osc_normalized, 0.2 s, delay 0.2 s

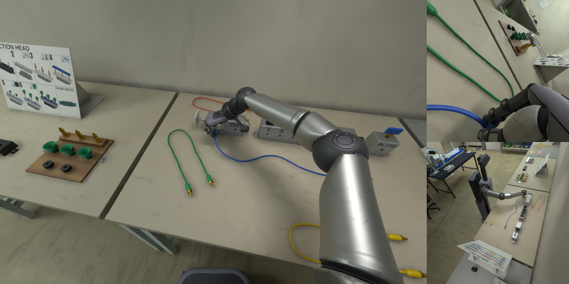R 593 1 903, 11 5 -99, 0 100 5, 8, tips 14 24 106, 20 42 106, 6 47 107, -8 36 48. Base. Head 0 49. Camera 130 -1 1384, 66 0 -75, 0 -100 0

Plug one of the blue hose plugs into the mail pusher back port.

[0.023, 0.023, 0.003, 0.001, 0.015, -0.167, 1.00, 0.000, 0.000, 0.000, 0.000, 0.000, 0.000, 0.000, 0.000, 0.000, 0.000, 0.000, 0.000, 0.000, 0.000, 0.000, 0.000, 0.000]
